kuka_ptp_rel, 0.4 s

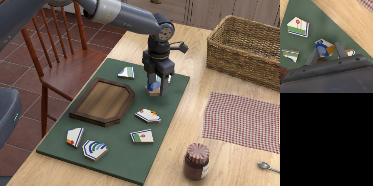R joints -32 62 54 0 63 -14, 570 319 65, 2 1 -100, 72 -69 0, 58. Torso joints 479. Base. Camera 681 -682 849, -13 77 -63, 98 19 3

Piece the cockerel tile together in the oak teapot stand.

PTP_REL {A1 -0.36, A2 -10.70, A3 19.67, A4 0.38, A5 -8.50, A6 0.14}
GRIP(50.4)
